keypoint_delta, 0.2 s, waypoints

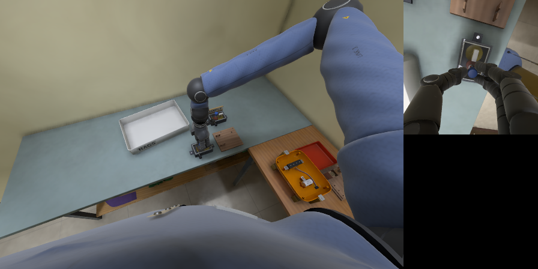R -9 723 413, 0 100 -1, 51 -1 -86, 14, tips 0 -18 177, 15 18 178, -15 18 178. Base. Head 3 57. Camera 1621, 0 84 55, 100 0 0

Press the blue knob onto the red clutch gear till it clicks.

R500500500507500488493500512t500505500i500496500m500496500 B500500500 E501499
